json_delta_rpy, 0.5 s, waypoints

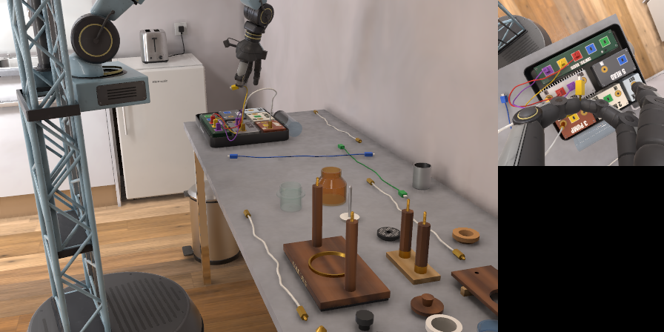R 617 200 196, -17 24 -96, 68 73 6, 0, tips 0 -11 159, 30 97 175, 0 7 162, -30 97 175. Base. Camera -250 -1659 599, 41 85 -33, 90 -44 -3

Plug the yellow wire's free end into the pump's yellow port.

{"arm": {"position": {"x": 13.0, "y": -17.9, "z": -13.5}, "rotation": {"roll": -16.5, "pitch": -15.6, "yaw": 0.2}, "thumb": {"thumb_x": 0.0, "thumb_y": 9.0, "thumb_z": -6.0}, "index": {"index_x": 0.0, "index_y": -1.0, "index_z": 0.0}, "middle": {"middle_x": 0.0, "middle_y": -14.0, "middle_z": -9.0}, "ring": {"ring_x": 0.0, "ring_y": -2.0, "ring_z": 1.0}}, "base": {"forward": 0.1, "left": 0.0, "turn_left": 0.0}}
